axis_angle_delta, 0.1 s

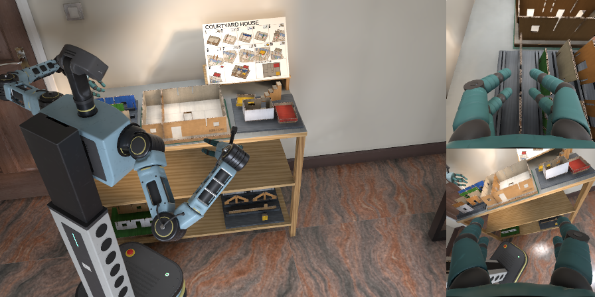R 283 -395 271, 57 62 -54, 55 -78 -32, 112, tips 19 -66 131, 19 66 131, -19 66 131, -19 -66 131. L 463 450 148, 44 -52 -73, -76 -65 0, 28, tips 19 22 131, 19 -22 131, -19 -22 131, -19 22 131. Base. Camera -699 -1097 1307, 62 44 -65, 55 -83 -4

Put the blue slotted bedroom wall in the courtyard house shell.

right position: 0.0 0.0 0.0
left position: 0.1 -0.1 -4.0; rotation: 0.65 -0.76 -0.09 0.4; gripper: 1.9; thumb: 0.0 -0.5 0.0; index: 0.0 0.5 0.0; middle: 0.0 0.5 0.0; ring: 0.0 -0.5 0.0
